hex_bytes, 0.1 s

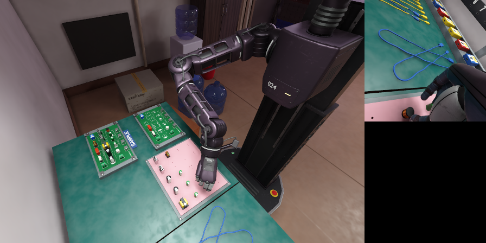R 96 594 269, 0 100 0, -20 0 -98, 14, tips 12 21 104, 13 58 105, 6 36 62, -8 34 55, -18 32 50. Base. Camera 640, 1 73 69, 100 -1 0

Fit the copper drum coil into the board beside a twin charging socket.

8047FF869800800800D31800800800800800800800800800800800800800800800800800800
